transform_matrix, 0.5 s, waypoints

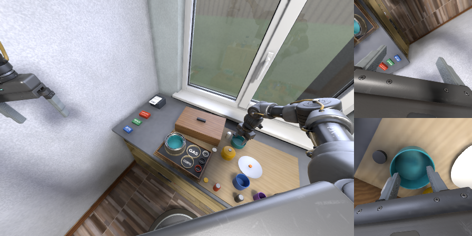R 491 -556 67, 0 0 -100, -99 -15 0, 58. L 470 330 521, 0 0 -100, 0 100 0, 110. Base. Camera 129 -18 778, 68 -15 -72, -22 -98 0
right matrix: 0.150 -0.989 -0.004 0.491 -0.989 -0.150 0.002 -0.556 -0.003 0.004 -1.000 0.067; gripper: 0.058
left matrix: -1.000 0.000 -0.002 0.470 0.000 1.000 0.000 0.330 0.002 0.000 -1.000 0.521; gripper: 0.110
base: 0.000 0.000 0.000

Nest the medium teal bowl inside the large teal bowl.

right matrix: 0.151 -0.989 0.003 0.491 -0.989 -0.151 0.001 -0.556 -0.001 -0.003 -1.000 0.043; gripper: 0.070
left matrix: -1.000 0.000 -0.001 0.470 0.000 1.000 -0.001 0.330 0.001 -0.001 -1.000 0.521
